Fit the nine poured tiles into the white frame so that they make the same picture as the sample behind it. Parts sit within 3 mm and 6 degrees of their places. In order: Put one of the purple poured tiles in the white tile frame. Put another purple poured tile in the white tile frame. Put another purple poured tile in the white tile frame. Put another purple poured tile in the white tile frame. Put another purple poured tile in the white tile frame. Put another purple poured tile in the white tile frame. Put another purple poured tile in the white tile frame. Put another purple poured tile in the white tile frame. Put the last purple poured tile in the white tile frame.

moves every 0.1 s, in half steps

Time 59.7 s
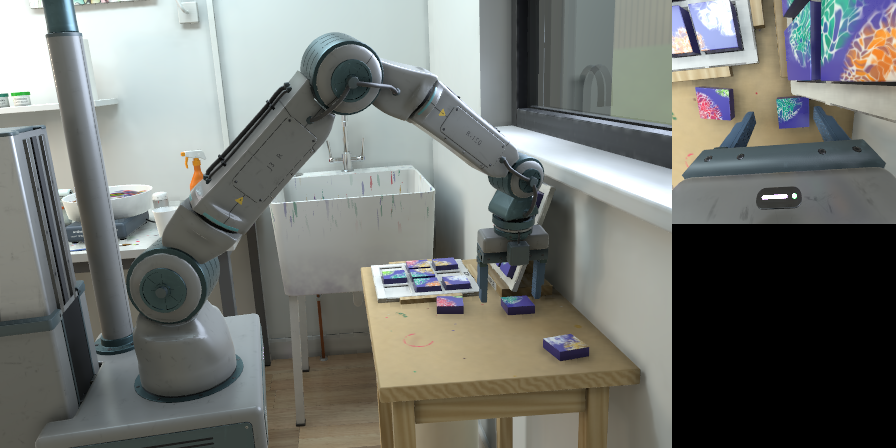C515 R573603497499599515600500502084e505498457

R500516500
R500506500500500500460
R500502500500500500460
R499500498500500500466
hold
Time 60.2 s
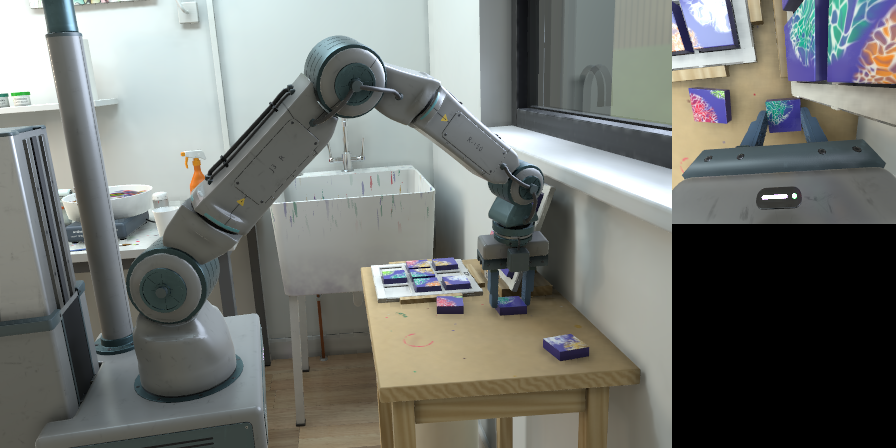C515 R573605497499599515600500502047e506499457

R500496500
R500482500
R499466503500502500500
R488462507500510500500
R474468517500524500500
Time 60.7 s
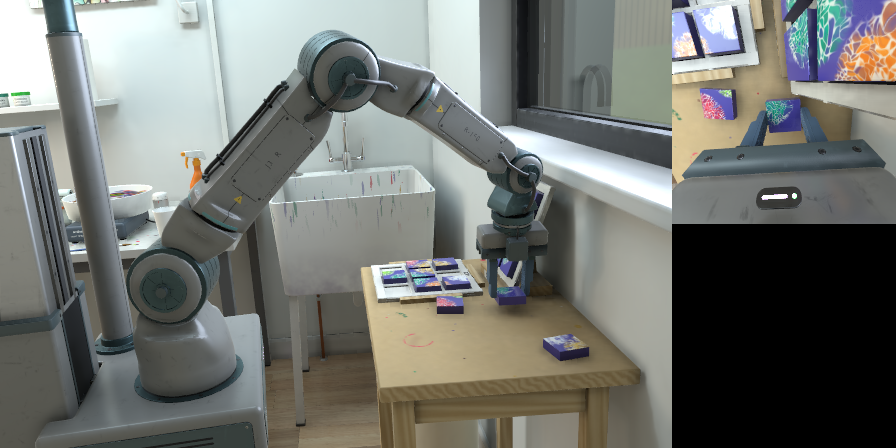C515 R572600498500599515600500499047e503496457

R454476529500544500500
R435482541500562500500
R423488549500572500500
R419494550500578500500
R417500551500580500500
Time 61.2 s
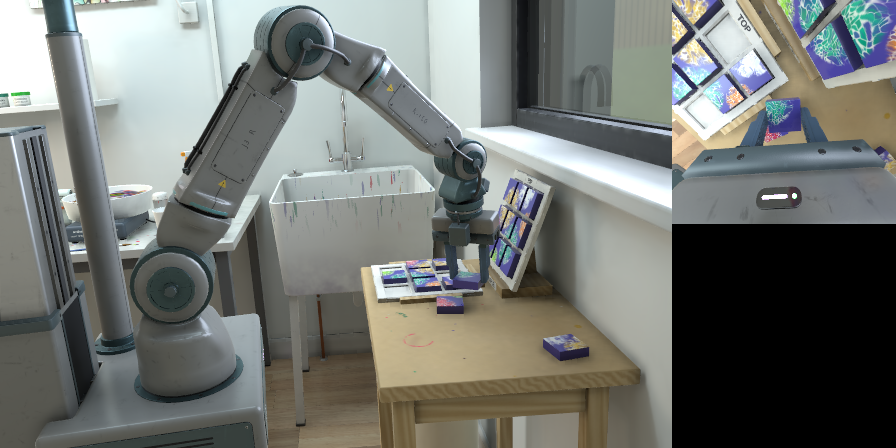C515 R555596508508599513584500445047e488485467

R415502552500580500500
R415504552500582500500
R416506549500580500500
R423508544500572500500
R434508540500562500500
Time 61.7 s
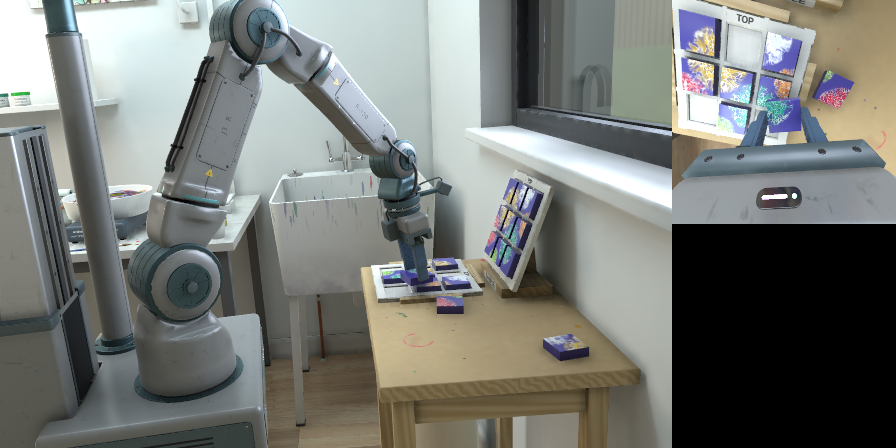C515 R533597521515599504527499404047e471480479

R453506528501546502500
R472504516501528502500
R488502507500514500500
hold
hold
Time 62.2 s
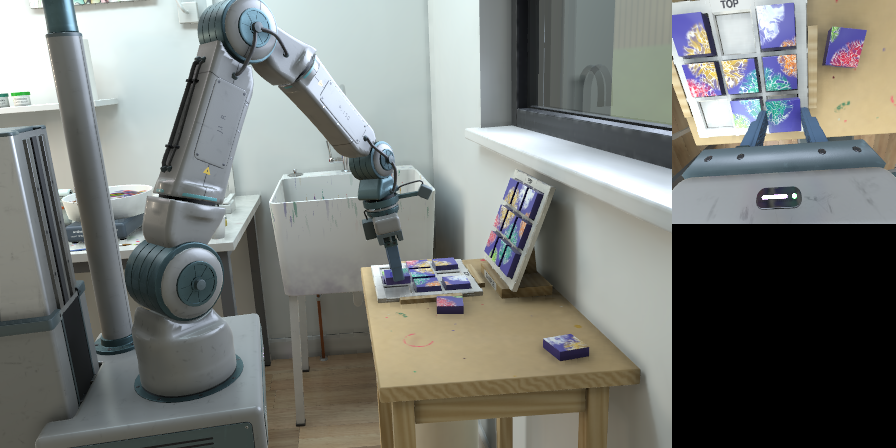C515 R526598525516599500503499400047e467480483

hold
hold
hold
R497508499
R495518498502502499500
R496522500
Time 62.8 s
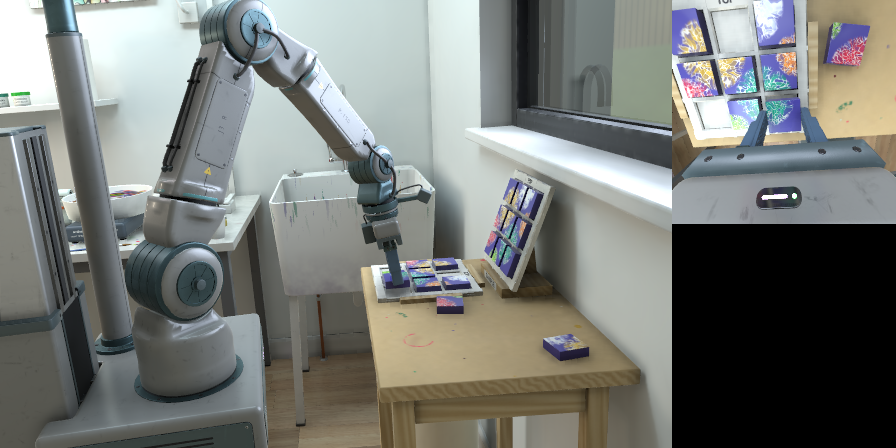C515 R525600525516599500502500400047e468480484

R498520501
R499514503
R499508503
R500504500
R500506500
